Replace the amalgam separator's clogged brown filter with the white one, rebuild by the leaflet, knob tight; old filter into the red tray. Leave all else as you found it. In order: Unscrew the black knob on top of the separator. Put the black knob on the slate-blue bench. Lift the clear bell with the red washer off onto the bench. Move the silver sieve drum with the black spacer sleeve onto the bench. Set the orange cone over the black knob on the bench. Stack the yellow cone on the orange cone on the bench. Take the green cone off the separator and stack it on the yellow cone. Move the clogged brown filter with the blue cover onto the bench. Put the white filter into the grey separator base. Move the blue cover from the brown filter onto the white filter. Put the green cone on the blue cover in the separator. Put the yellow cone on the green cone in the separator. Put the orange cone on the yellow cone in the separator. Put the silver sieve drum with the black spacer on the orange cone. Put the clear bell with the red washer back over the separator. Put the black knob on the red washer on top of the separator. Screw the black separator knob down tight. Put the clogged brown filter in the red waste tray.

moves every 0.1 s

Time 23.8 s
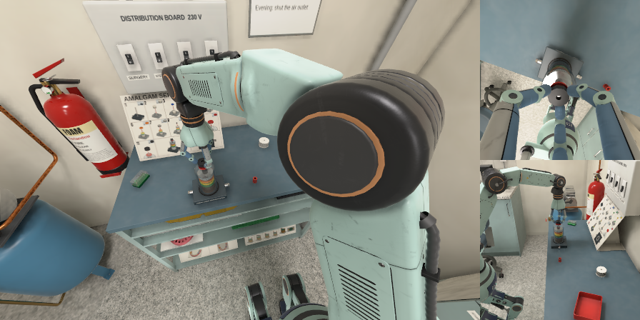C546 R470598344500600500598500521031t500475646i518511646m479512646e527522278 E489546

R500500499501441500500t500510496i489493494m511493495
R501500499501441500500t500512495i488492493m512492494
R501500499500442500500
R501500500500442500500t500511496m511492495
R502500500500441500500i487492494m510491495
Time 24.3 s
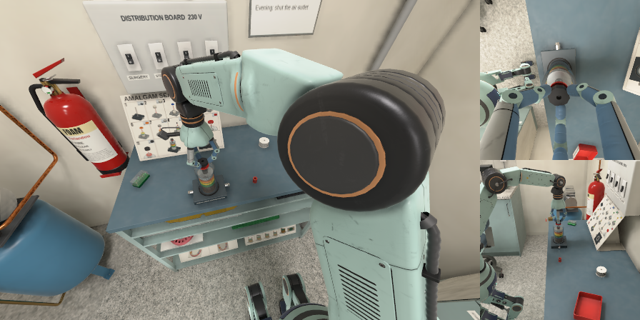C546 R470598344500600500525500597030t500476646i519510646m480513646e527522278 E489546

R502500500500441500500
R502500500501441500500
R502500500501441500500
R502500501501441500500
R502500501500441499500i486492493m509490495
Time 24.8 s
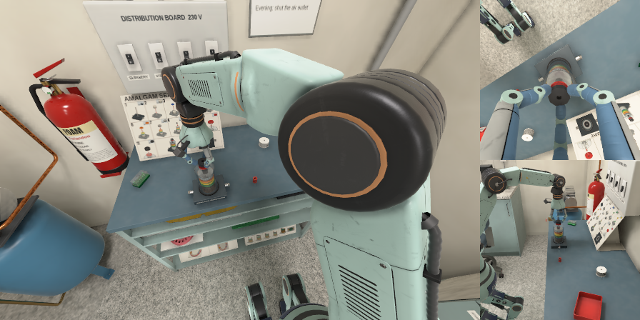C546 R470598344499600500423499564030t500476646i519510646m481513646e527522278 E489546

R503500501501441499500
R502500502501441500500
R502500502500441500500
R502500503500441500500
R501500503501441500500
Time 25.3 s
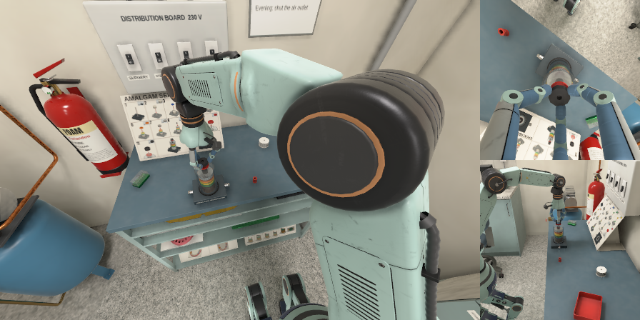C546 R470598344500600499409500459030t500477646i519511646m480513646e527522279 E489546

R501500502501441500500
R501500502501441500500t500510496i487490493m510488495
R500500503501441500500
R500500503501441500500
R500500502500441500500
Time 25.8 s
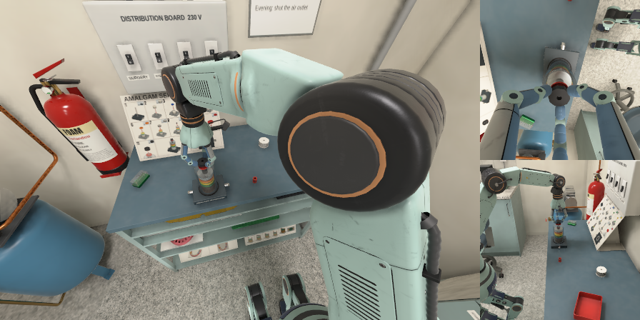C546 R470598344500600500497500400030t500477646i518511646m479513646e527522278 E489546

R499500502500445500500
R499500502501465501500
R499500501501488501500
hold
Ri490490494m512490494
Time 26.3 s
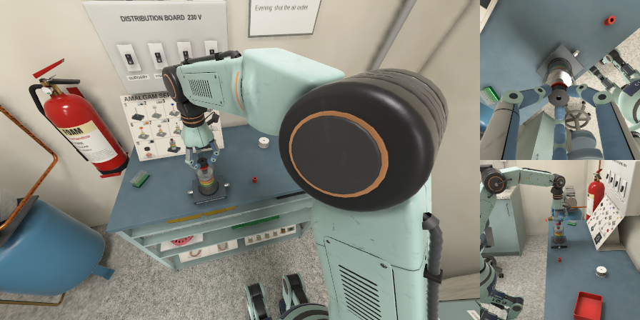C546 R470598344500600500548500413030t500476646i518511646m478512647e527522278 E489546

R500500500500500500500
hold
hold
hold
R499500501t500509496i491492495m510492495
R498500501500504500500t500504498i496497498m504496498
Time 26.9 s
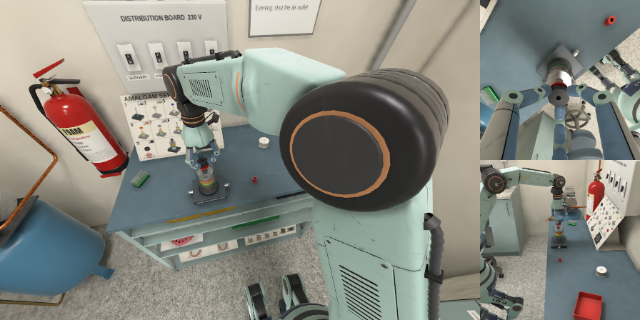C546 R470598344500600500548500413030t500476646i518510646m478512646e527522278 E489546

R498500501500525500500t500499500i501500500m499500500
R499500501500547500500t500497500i502501500m497501500
R499500501500558500500t500495500i503502500m495501500
R499500500499559500500t500497500m497501500
R500500500499558500500m499500500
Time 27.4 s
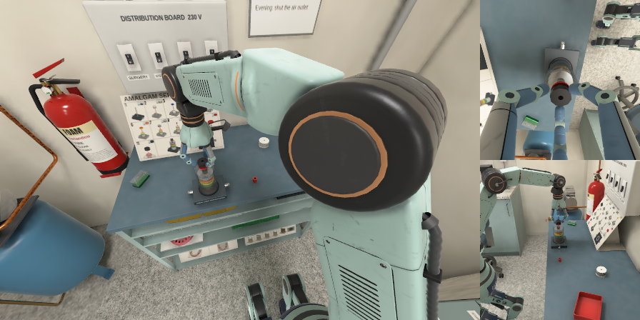C546 R470598344500600500470500405040t500472646i523512647m475514647e527522278 E489546

R500500500500560499500
R500500500500560499500i502501500
R500500500499558500500
R500500500499559501500t500499500i502501500
R500500500500560500500m500501500
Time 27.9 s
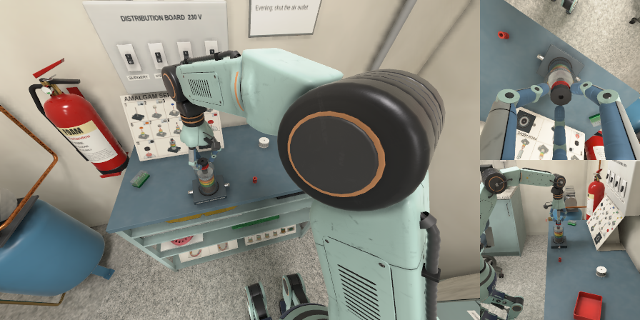C546 R470598344500600500401500486041t500472646i524514646m475514646e527522278 E489546

R500500500500559500500i501501500
R500500500500559500500
R500500500499559500500
R500500500499559500500
R500500500500559500500
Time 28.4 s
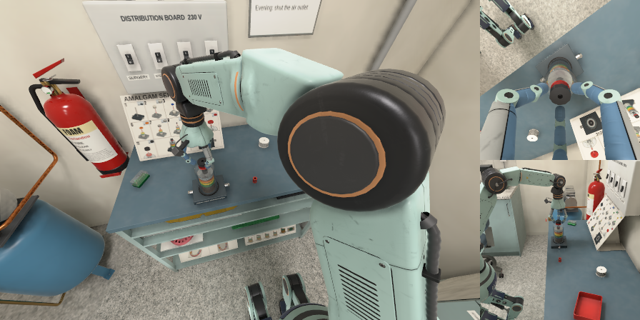C546 R470598344500600500445500583042t500471646i525514647m475515647e527522278 E489546

R500500500500559500500
R500500500500559500500
R500500500500558500500
R500500500500559500500
R500500500500559500500
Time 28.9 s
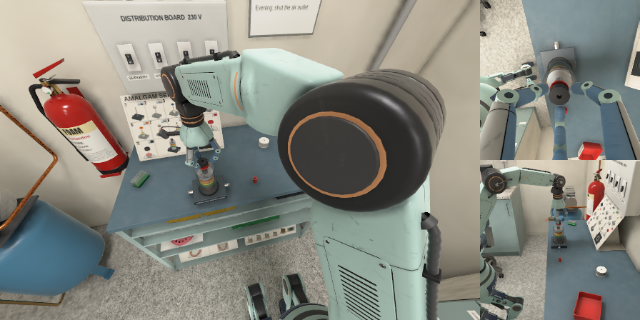C546 R470598344500600500550500586042t500471646i525514647m475515647e527522278 E489546

R500500500500559500500
R500500500500559501500
R500500500500559501500
R500500500499559500500
R500500500499558500500
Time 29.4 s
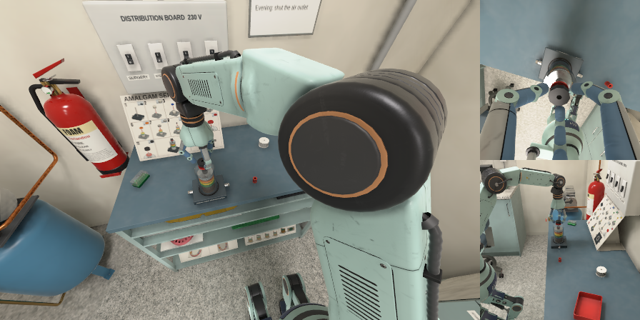C546 R470598344500600500600500492042t500471646i525514647m475515647e527522278 E489546

R500500500500555500500
R500500500500534500500
hold
R500500500500502500500
hold
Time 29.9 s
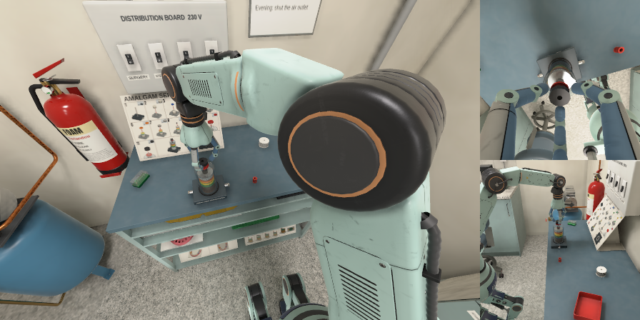C546 R470598344500600500582500442042t500471646i525514647m475515647e527522278 E489546

hold
Rt500504501i496498500m504497500
hold
Rt500504500i496498500m504497500
Rt500506500i496498500m504498500
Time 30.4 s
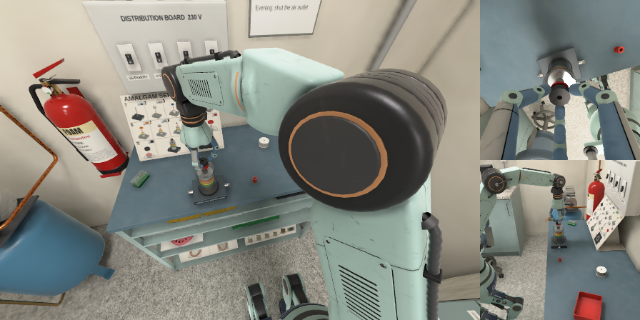C546 R470598344500600500582500443035t500475647i521512647m478513647e527522278 E489546

Ri496498500m500500499
R500500500500495500500t500500499i496497500
R500500500500475500500t500504498i496498498m505497498
R500500500500453500500t500508497i492495496m511494496
R500500500500443500500t500510497i491494495m513493496
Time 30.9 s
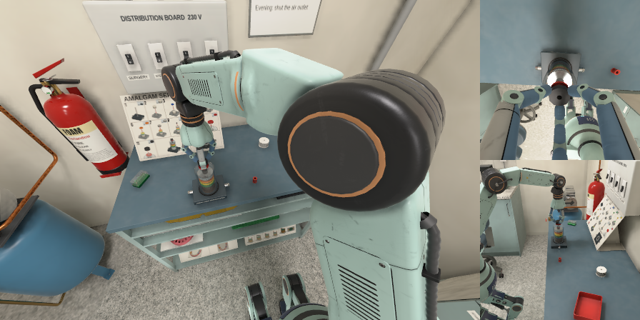C546 R470598344500600500599500487030t500477647i519512646m479512646e527522278 E489546

R500500500501441500500t500510496i490493495m513493495
R501500500501441500500t500511495i489492494m514493494
R501500500500441500500t500512495i488491494
R501500500500441500500
R501500500501441500500
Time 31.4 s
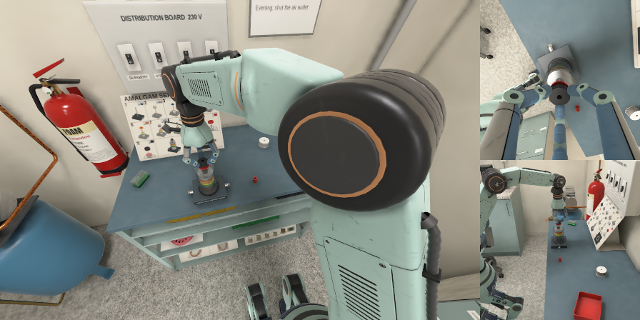C546 R470598344500600500554500584030t500477647i519511646m480511646e527522278 E489546

R501500500501441500500
R501500501500441500500
R501500501500441500500
R501500501500442500500m512492495
R501500501501442500500
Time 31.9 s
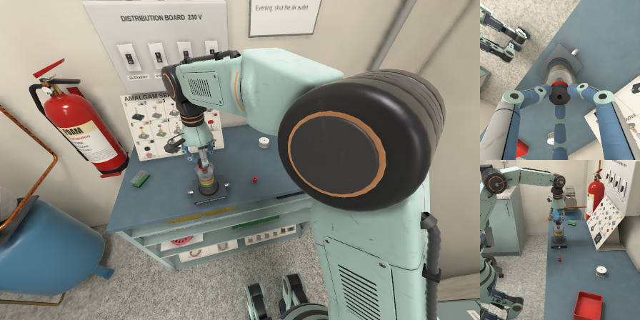C546 R470598344500600500449500586030t500477647i520511646m481512646e527522278 E489546

R501500501501441500500
R501500501500441500500
R501500501500441500500
R501500501501441500500
R501500501501441500500
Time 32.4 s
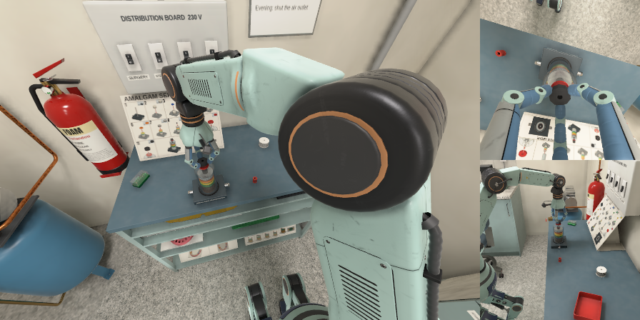C546 R470597344500600500400500491030t500477646i520511647m480512646e527522278 E489546

R501500501501441500500
R501500502500441500500
R501500501500441500500
R500500501501441500500
R500500501501441500500
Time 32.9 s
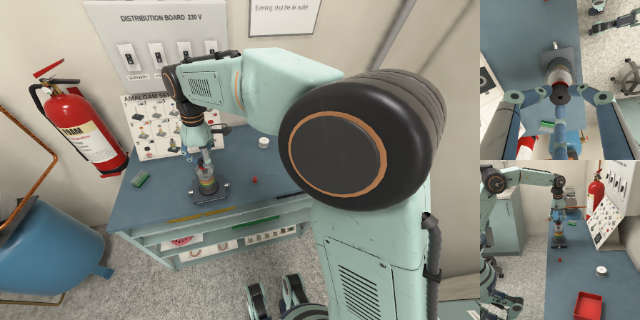C546 R470597344500600500464500407030t500478646i519512647m480512647e527522278 E489546

R500500501501440500500i487491493m512491494
R500500501501440500500
R500500501500446500500
R500500501500466500500
R500500501500488500500
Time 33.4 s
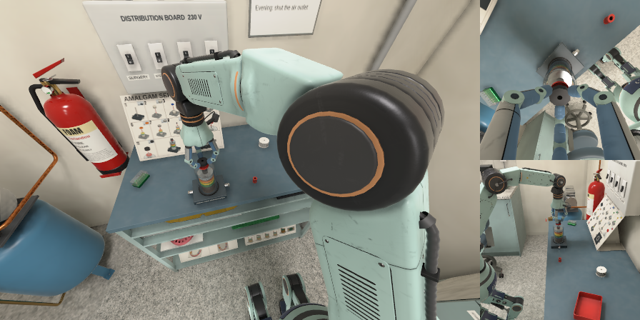C546 R470597344500600500548500412030t500478646i518512646m479512647e527522278 E489546

hold
hold
Rt500508497i491492495m510494496
R500500500501504500500t500503499i497497499m504498499
R500500500500524500500t500499500i501501500m499500500
R500500500500546500500t500497500i503502500m497501500
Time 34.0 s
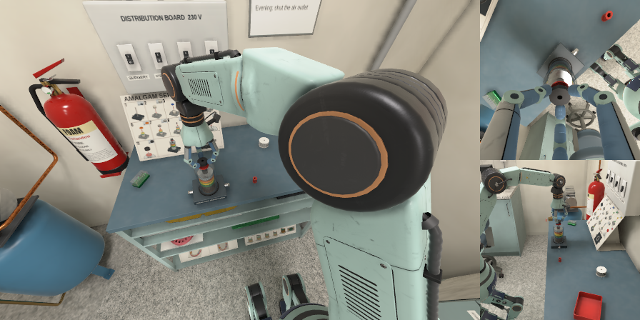C546 R470597344500600500534500406032t500476647i520512647m479513647e527522278 E489546

R500500501500556500500t500495500i504503500m495502500
R500500500500558500500t500494500i505503500m495502500
R500500500499559500500t500496500m498501500
R500500500499559500500t500499500i502501500
R500500500499559500500i501500500
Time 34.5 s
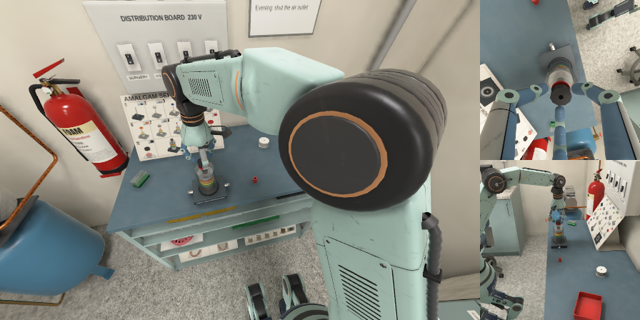C546 R470597344500600500432500427044t500470647i525515647m474515647e527522278 E489546

R500500500499558500500
R500500500500558500500
R500501500500559500500
R500500500499558500500
R500500500499558500500
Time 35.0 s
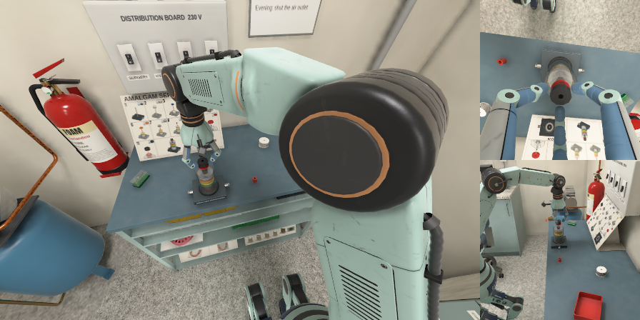C546 R470597344500600500404500528043t500471647i526515647m474515647e527522278 E489546

R500500500499559500500
R500500500500558500500
R500500500500558500500
R500500500499554500500
R500500500499534500500
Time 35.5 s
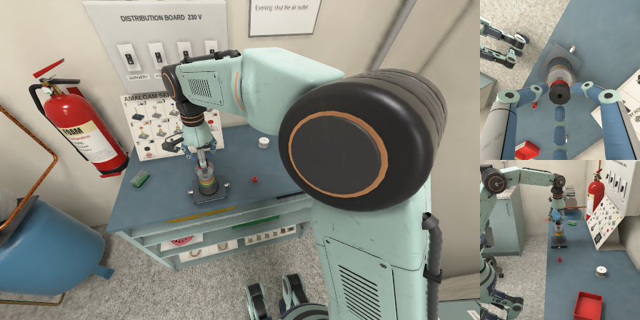C546 R470597344500600500480500598043t500471647i526515647m474515647e527522278 E489546

R500500500500512500500
hold
hold
Rt500505500i496497500m505497500
hold
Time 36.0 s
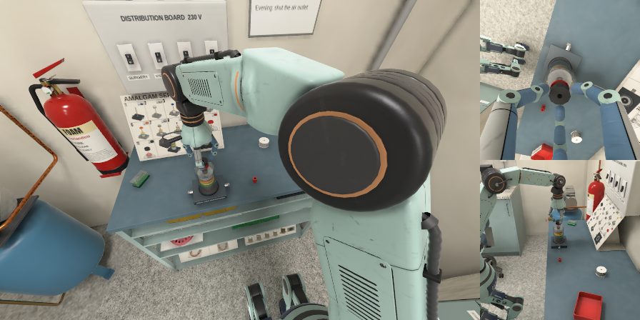C546 R470597344500600500490500600039t500473647i524514647m476514647e527522278 E489546

Rt500505500i496497500m505497500
Rt500501500i495497500m505497500
Ri499500500m505497500
R500500500500496500500t500502499i498499499m502499499
R500500500500475500500t500507498i493496497m506497497
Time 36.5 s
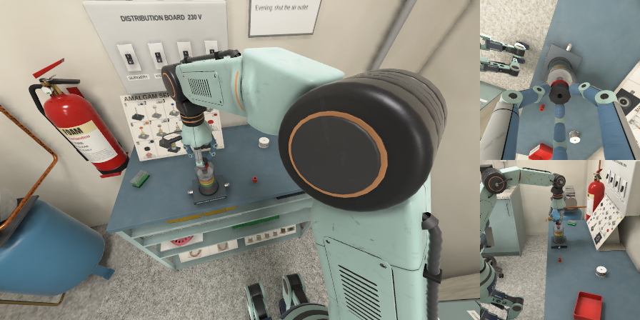C546 R470597344500600500483500598033t500475647i522513647m480511647e527522278 E489546

R500500500500453500500t500510497i489493495m510494495
R500500500501444500500t500509497i489492495m511495495
R500500500501442500500t500509496i488491494m513494494
R500500500500441500500t500510496i487490494m514494494
R500500500500442500500t500511496i487489493m514493493
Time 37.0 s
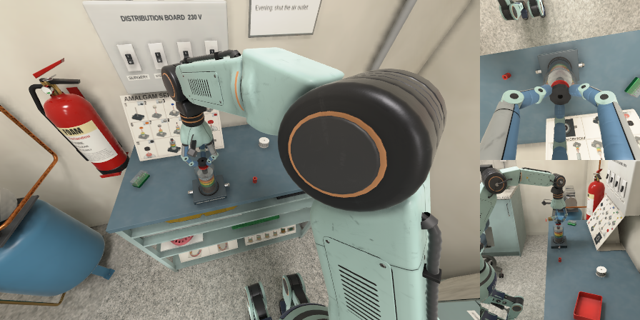C546 R470597344500600500406500533030t500477646i520513647m481511647e527522278 E489546

R501500500500442500500t500510496
R501500500501441500500m514493493
R501500500501442500500
R501499500500441500500
R501500500500441500500
